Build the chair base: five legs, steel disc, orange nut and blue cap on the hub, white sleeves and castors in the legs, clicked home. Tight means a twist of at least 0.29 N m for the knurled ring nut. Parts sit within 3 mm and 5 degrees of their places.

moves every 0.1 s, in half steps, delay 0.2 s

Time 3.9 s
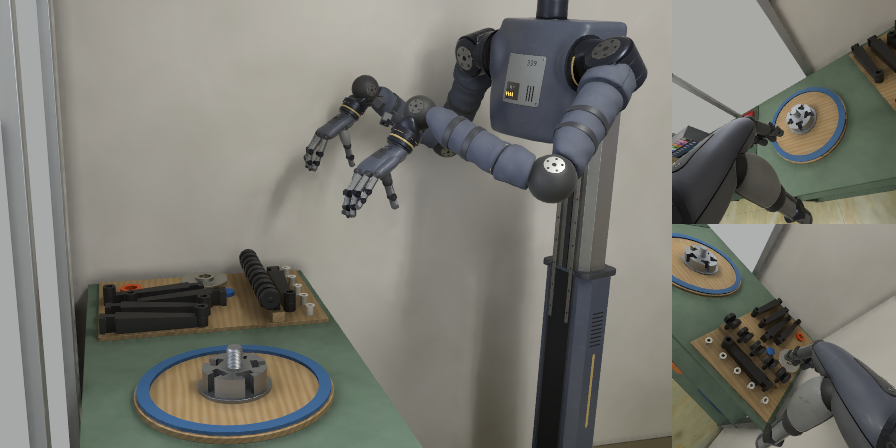C516 R495613805500600500413500451096t515488623i521606624m504606625r487607622l472604602e576604851 L516611684500600500587500549096t515512623i521394624m504394625r487393622l472396602e602587653

hold
Rm500498500
Ri498500500m500481499r500489501l500498501
Ri496500500m500456485r500458494l502476507
Ri495500500m502445462r502437467l506446496
Rm502460457r503450448l507440468
Ri498500500m502483470l505463455
Rl501489465
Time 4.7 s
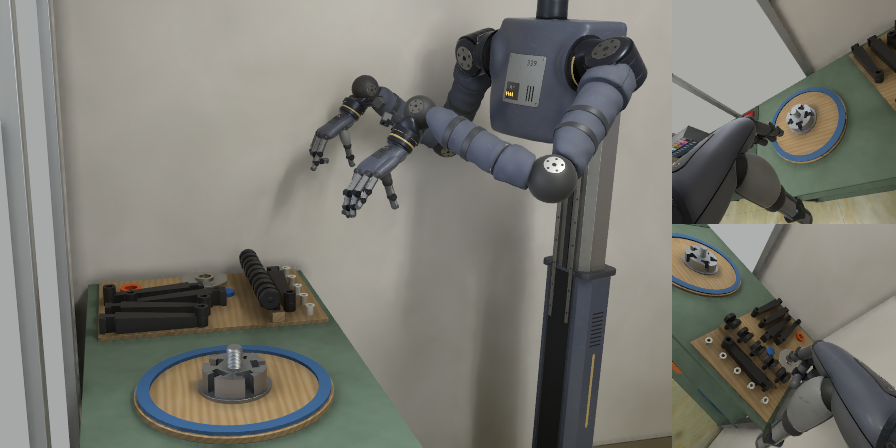C516 R495613805500600500413500451080t515488623i517606624m504560608r488561613l474576609e576604851 L516611684500600500587500549096t515512623i521394624m504394625r487393622l472396602e602587653

Rm500499494l500500486
Rt500501500i500499500m500500495r500501495l500501494
R493512496500502502500t500509501i500491501 L509490488
R480530489500504502500t500514501i500488501 L524474471
R466552481497506503500t500515501i500485501 L544454447
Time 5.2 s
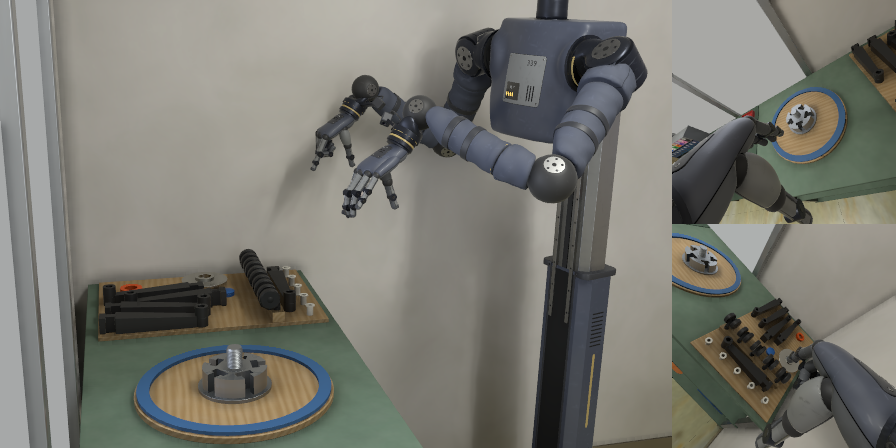C516 R495613805500600500413500451070t515489623i515604624m506543575r490540568l478539561e576604851 L516610684500600500587500549096t515512623i521394624m504394625r487393622l472396602e602587653

R455574474496510507500t500513500i500486500 L562436425
R450592471498512508500t500513500i500487500 L578424415
R446598470498512510500t500503500i500498500 L586418413e575456434
R446600470498512510500t501518499i501484499m500500498r500500498l500500498 L590418416e582450436
R448602470498512510500t500503500i500496500m501500500r500500499l501500500 L593418418
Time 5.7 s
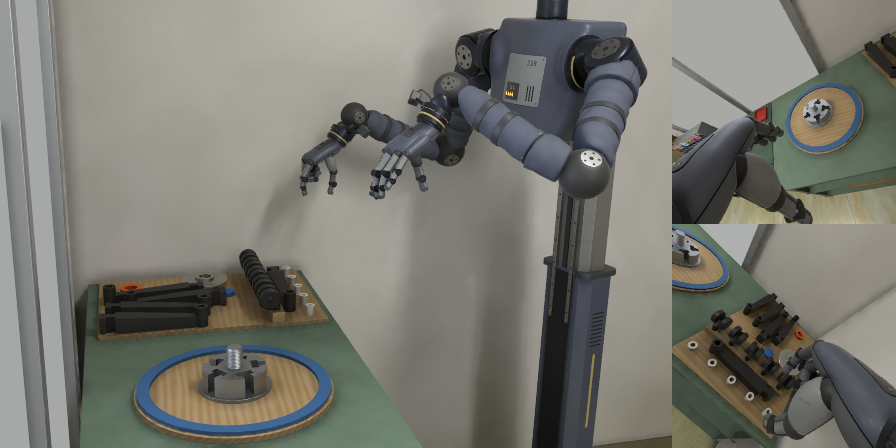C516 R485629800496600498410496457039t515509624i516583625m506543574r490540566l479539560e576609843 L530597669500600500587500549096t515512623i521394624m504394625r487393622l472396602e614582641

R445602472498512510500t499503500i499497500m500500501 L598420422
R445602472498512510500t499498500m500500501r500500501l500500501 L602420425
R449600473498512510500 L603424429
R453598474498510508500 L601428435
R462582480499508506500 L585440449
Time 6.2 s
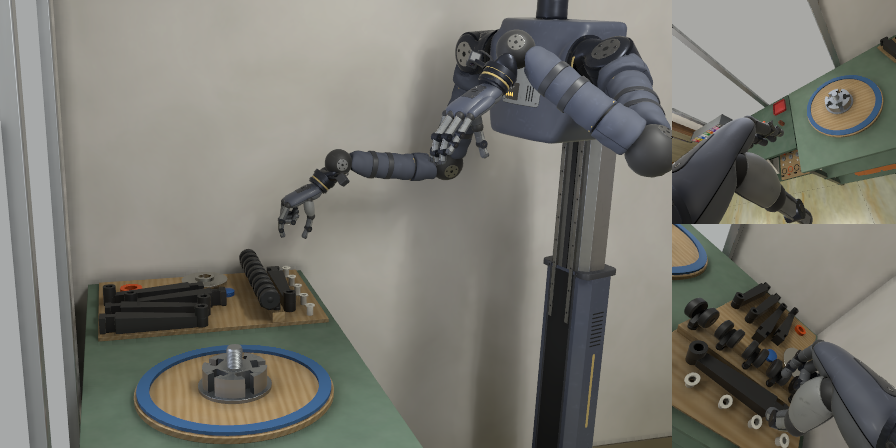C516 R469660791488599496406487469028t515517624i515576625m506543574r490540566l479539560e573615828 L559573646499600500587501549096t515512623i521394624m504394625r487393622l472396602e639568627

R473560485499506506500 L560456466
R483536494 L534476482
R492516498500502502500
L500498498
hold
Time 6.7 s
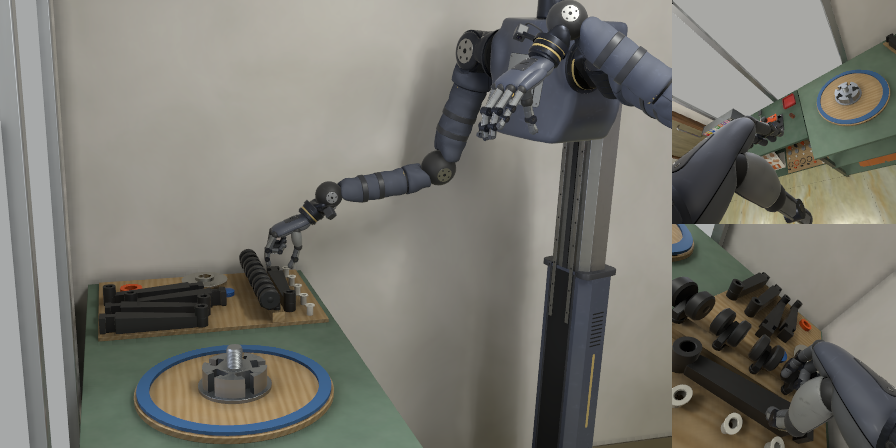C516 R461676786484599495405483474028t515517624i515576625m506543574r490540566l478539560e567616817 L576561636500600500587500549096t515512623i521394624m504394625r487393622l472396602e662555625

hold
R502500500
R501504502
R501522504
R499538504
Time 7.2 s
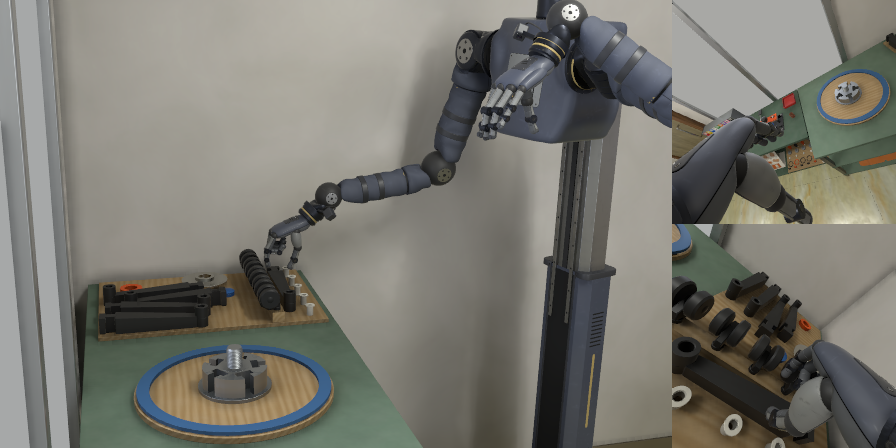C516 R461676786483598495405482474028t515517624i515576625m506543574r490540566l478539560e567616816 L576561636500600500587500549096t515512623i521394624m504394625r487393622l472396602e663554625

R500548502
R500548500
R500536500
R500522500
R502512500
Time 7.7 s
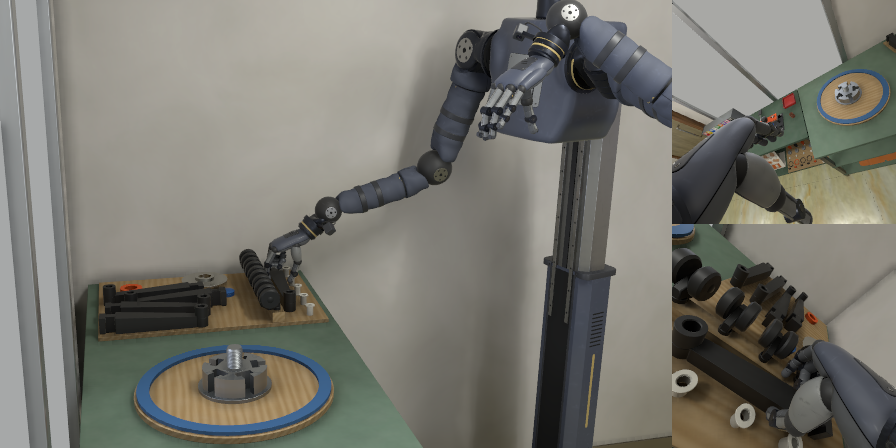C516 R461687787483598495405483474028t515517624i515576625m506543574r490540566l478539560e564616815 L576561636500600500587500549096t515512623i521394624m504394625r487393622l472396602e663555625

Ri500501500
hold
hold
hold
hold
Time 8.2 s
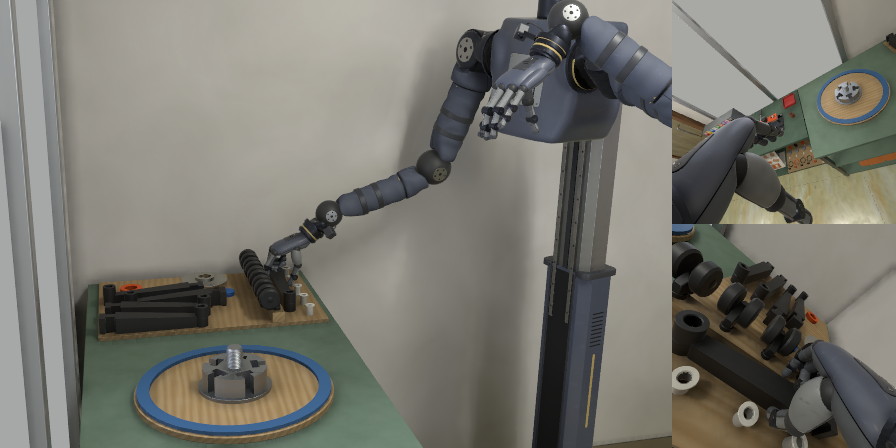C516 R461688787482598495405481474028t515517624i515577625m506543574r490540566l478539560e563616815 L576561636500600500587500549096t515512623i521394624m504394625r487393622l472396602e663555625

hold
Rt500505500i500496500
hold
Rt500505500
R502508500t500499500i500495500
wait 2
Ri500495500
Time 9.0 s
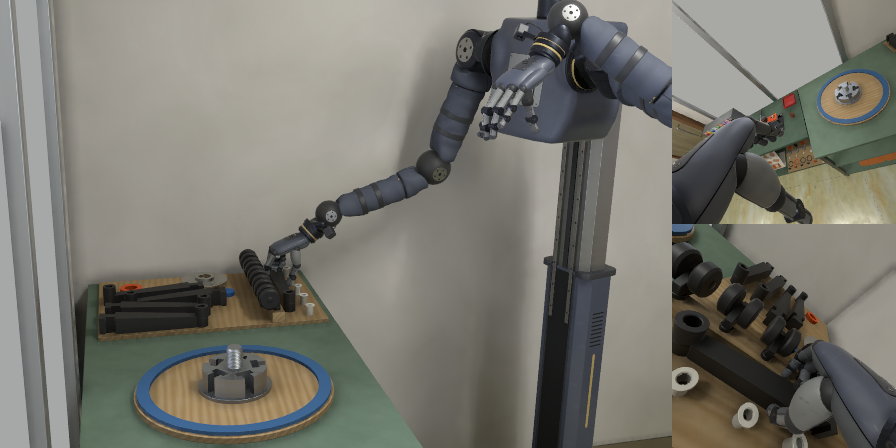C516 R460688787482598495405481474025t515519624i514575625m506543574r490540566l478539560e563616815 L576561636500600500587500549096t515512623i521394624m504394625r487393622l472396602e663555625

hold
hold
Ri501494500
hold
Ri501494500
Ri500493499
Ri500492499
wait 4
Rt501507499i502491498
Rt502524494i504474492m500500498r500500498l500500498
Rt504541484i507458481m500500497r500500497l501500497
Rt506549474i510450470m500500497r500500497
R506500501t506547475m500500497r500500497l501501497
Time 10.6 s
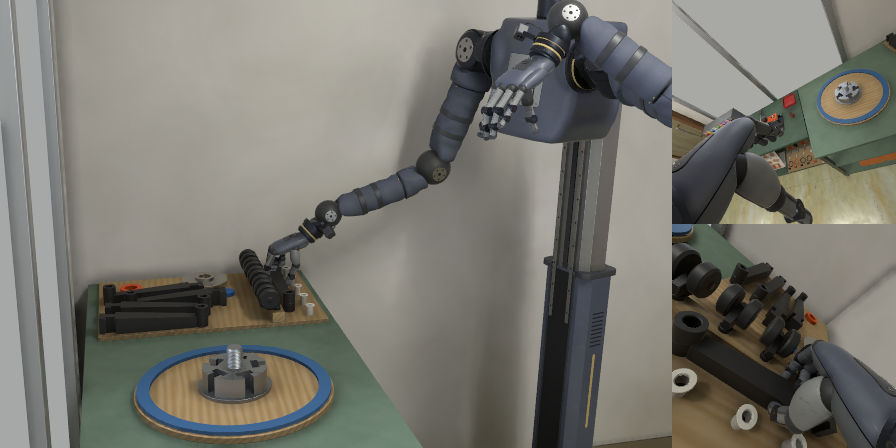C516 R460688787482598495405481475017t515524624i515570625m506543573r490540565l478539559e563616815 L576561636500600500587500549096t515512623i521394624m504394625r487393622l472396602e663555625

R506482500503500497500i510449469m500500497r500500497
R502458499t506543477i511446469m500500497r500500497l500500498
R500438500m500500497r500500497l500500498
R500424500
R500412500m500500497r500501497l500501498
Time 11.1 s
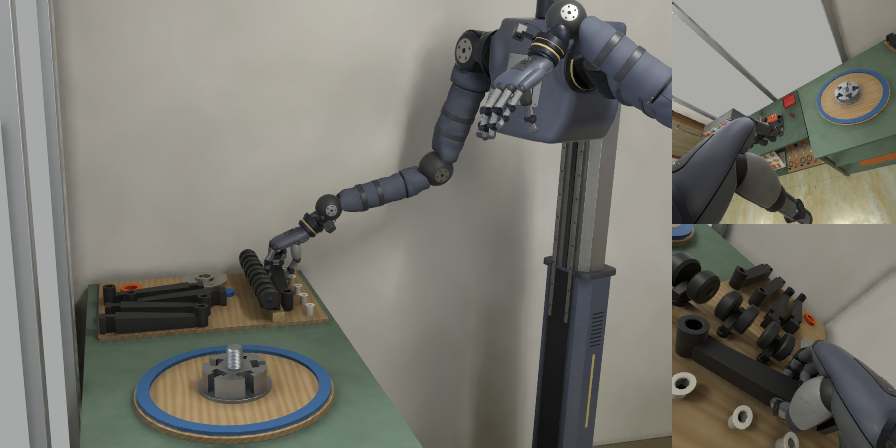C516 R461683787483598496405483474014t515529623i514573624m506543568r490540560l479540555e565616815 L576561636500600500587500549096t515512623i521394624m504394625r487393622l472396602e662555625

R500408500e511502507
R500410500
R500422500m500501498r499501499l500501498
R500440500
R500464500
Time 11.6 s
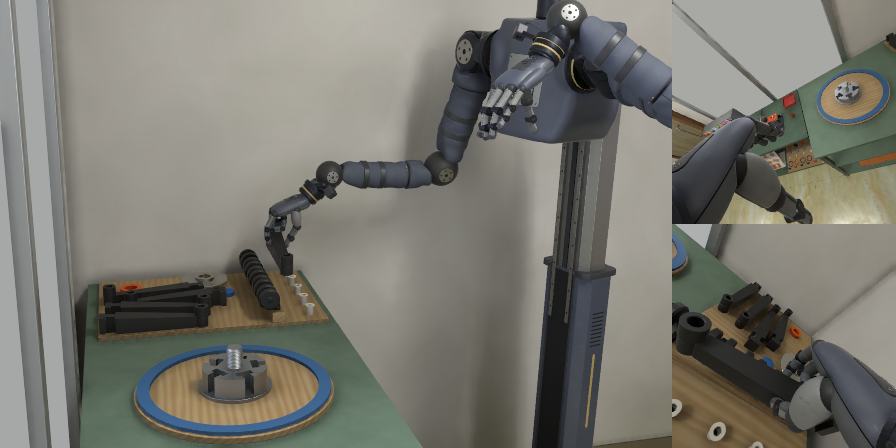C516 R461660787483598496405482474014t515529623i514573624m506543565r490541557l479541552e569617817 L576561636500600500587500549096t515512623i521394624m504394625r487393622l472396602e662555625

R500484500m500501499r500502499
hold
hold
B500500501
B500500509
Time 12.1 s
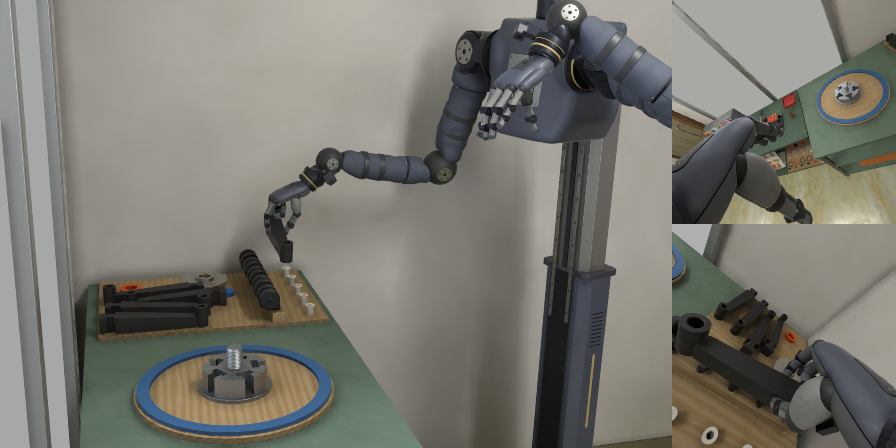C516 R461653787483598496405483474015t515529623i514573624m506545563r490543556l478542551e568616819 L576561636500600500587500549096t515512623i521394624m504394625r487393622l472396602e662555625

B500500523
L504500499 B500500540
R503498495 B500500554
R503496495 B500500563
L505500497 B500500568
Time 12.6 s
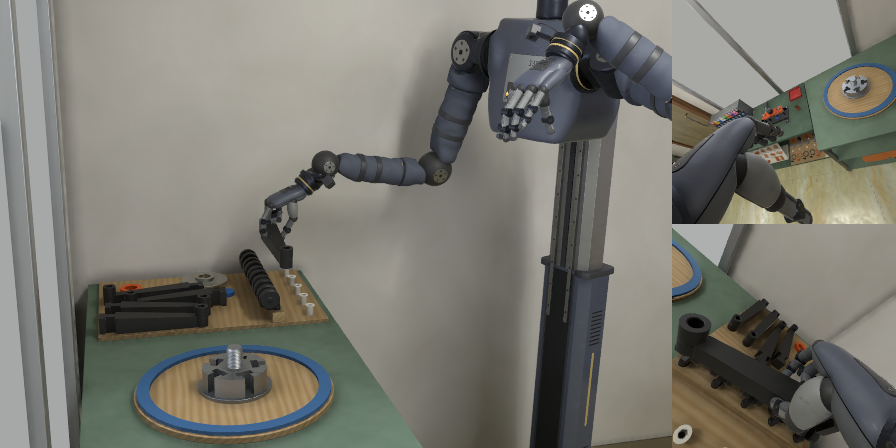C516 R459654773484599495407483466015t515529623i514573624m506545563r490543556l478542551e564616815 L587561632500600500583500556096t515512623i521394624m504394625r487393622l472396602e671555628

R500498498 B500500567
R500498500 B500500563
B500500553
B500500541
R499500504498500500500 L498500501 B500500526
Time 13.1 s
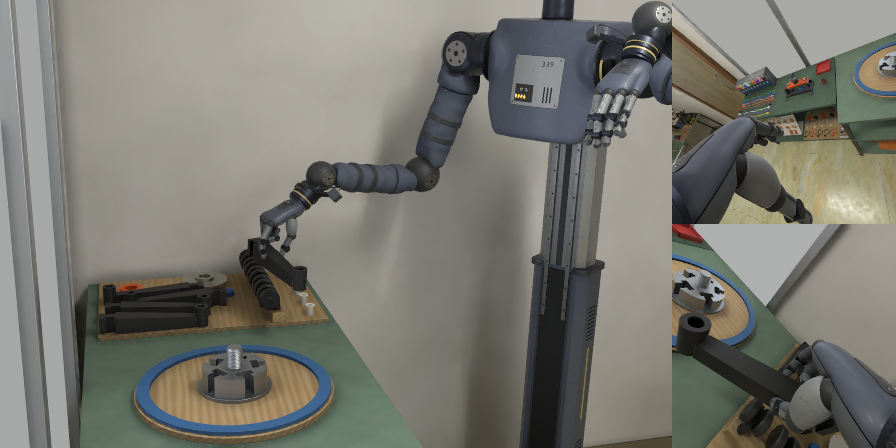C516 R462653729485598491418483445015t515529623i514573624m506545563r490543556l478542551e554616796 L620561625500600500566500575096t515512623i521394624m504394625r487393622l472396602e703554642

B501500510
R499500506 L495500503 B507500501
B518500500
B530500503
Rt505542478i511445469 B540500504
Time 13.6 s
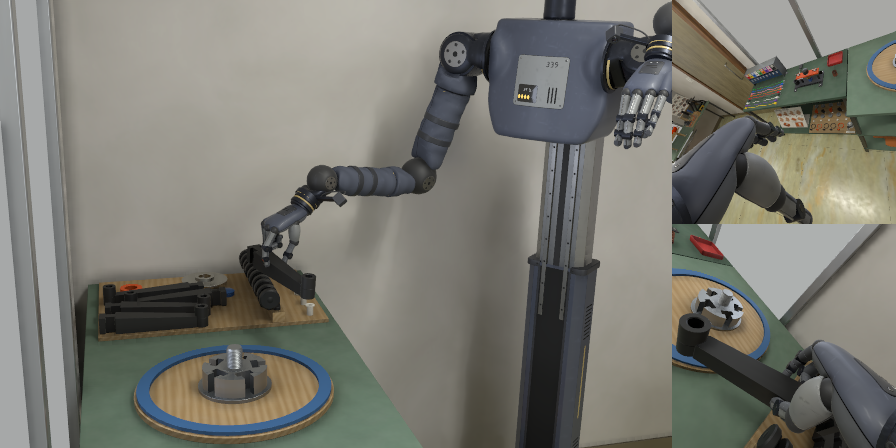C516 R464653718486598489422482440015t515529623i514573624m506545563r490543556l478542551e550616789 L628561624500600500561500579096t515512623i521394624m504394625r487393622l472396602e712555647

B550500506
B557500507
B562501508
B564501507
B565500506
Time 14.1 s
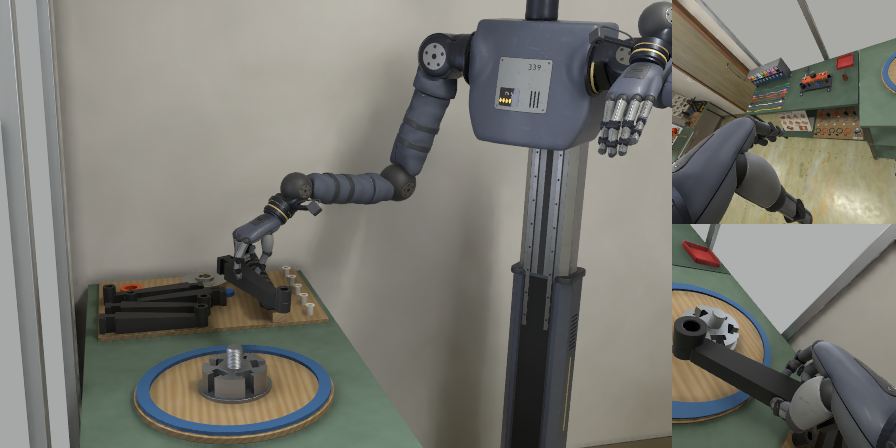C516 R449653694486598489423482438015t514530623i515574624m506545563r490543556l478542551e536616770 L615561602500600500560500580096t515512623i521394624m504394625r487393622l472396602e700555630

B563500505
R500498500 B559500507
B553500507
B544500505
B534500505
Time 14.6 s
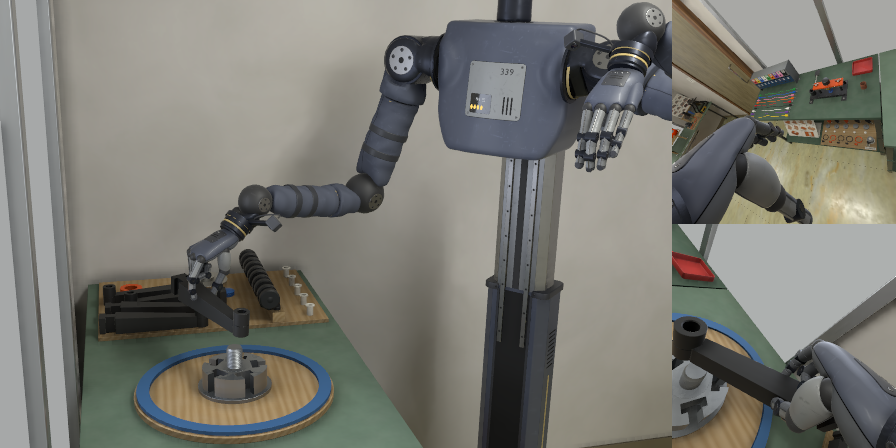C516 R431654665487598489425483437015t514530623i515574624m506545563r490543556l478542551e515616740 L599561577500600500558500581096t515512623i521394624m504394625r487393622l472396602e682555605

B523500503
B511500501
hold
L506496508
hold
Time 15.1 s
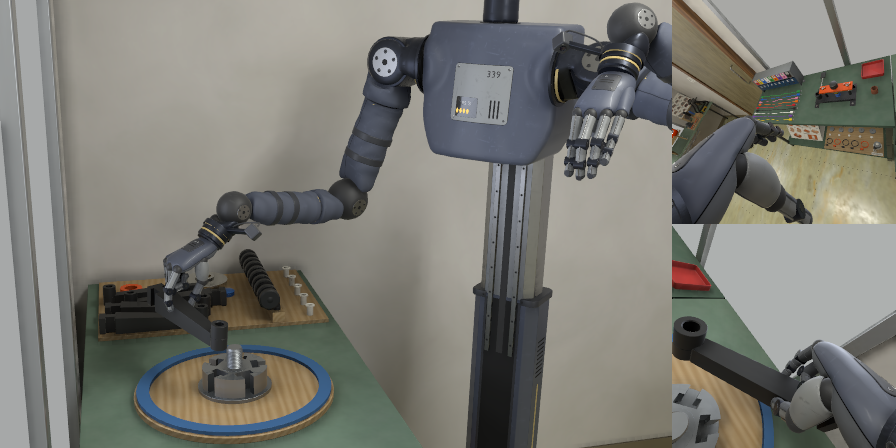C516 R422654649487599489426483435015t514530623i515574624m506545563r490543556l478542551e505616725 L591561563500600500557499582096t515512623i521394624m504394625r487393622l472396602e674555592

hold
hold
hold
Rt507541478
hold
